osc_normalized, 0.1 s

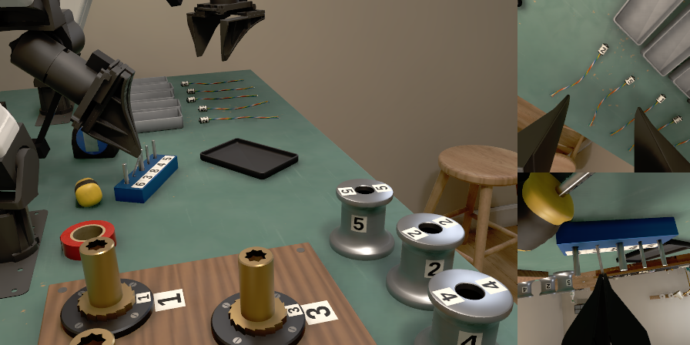R 218 -174 63, 77 -20 -61, 23 97 -3, 2. L 389 133 134, 2 0 -100, -50 87 -1, 75. Camera 227 -897 329, 22 89 -40, 97 -25 -3

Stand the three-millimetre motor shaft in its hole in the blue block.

[0.004, 0.000, -0.007, -0.004, -0.005, -0.011, 1.00, 0.000, 0.000, 0.000, 0.000, 0.000, 0.000, -1.00]
